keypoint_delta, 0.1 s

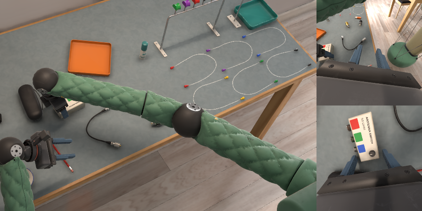R -127 1559 1005, 19 97 14, 61 -1 -79, 74. L -67 1430 764, 81 46 37, 30 22 -93, 40. Camera 2396, 13 82 55, 99 -16 0

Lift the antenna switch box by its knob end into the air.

R502514501500500501500500501 L500500500
